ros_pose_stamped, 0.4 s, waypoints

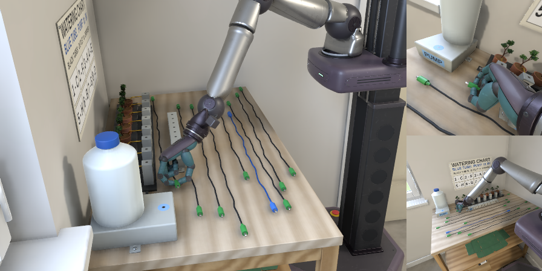R 661 388 870, 4 39 -92, 98 15 11, 0, tips 18 35 106, 18 57 108, 6 44 64, -10 41 57, -22 41 52. Base. Camera 682 1354 1493, -9 -89 -44, -99 13 -5
pose: {position: {x: 0.6615, y: 0.3875, z: 0.8695}, orientation: {x: -0.632, y: -0.748, z: -0.167, w: 0.114}}
gripper: {position: 0.0002}
thumb: {thumb_x: 0.0184, thumb_y: 0.0353, thumb_z: 0.1057}
index: {index_x: 0.0185, index_y: 0.0571, index_z: 0.1077}
middle: {middle_x: 0.0063, middle_y: 0.0438, middle_z: 0.0639}
ring: {ring_x: -0.0097, ring_y: 0.0407, ring_z: 0.0573}
little: {little_x: -0.0216, little_y: 0.0410, little_z: 0.0517}
base: {forward: 0.0000, left: 0.0000, turn_left: 0.000}

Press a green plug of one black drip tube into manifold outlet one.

pose: {position: {x: 0.6027, y: 0.3323, z: 0.9393}, orientation: {x: -0.559, y: -0.821, z: -0.110, w: -0.027}}
gripper: {position: 0.0000}
thumb: {thumb_x: 0.0181, thumb_y: 0.0449, thumb_z: 0.1002}
index: {index_x: 0.0205, index_y: 0.0461, index_z: 0.1012}
middle: {middle_x: 0.0063, middle_y: 0.0450, middle_z: 0.0616}
ring: {ring_x: -0.0102, ring_y: 0.0424, ring_z: 0.0557}
little: {little_x: -0.0215, little_y: 0.0419, little_z: 0.0500}
base: {forward: -0.0002, left: 0.0006, turn_left: 0.000}
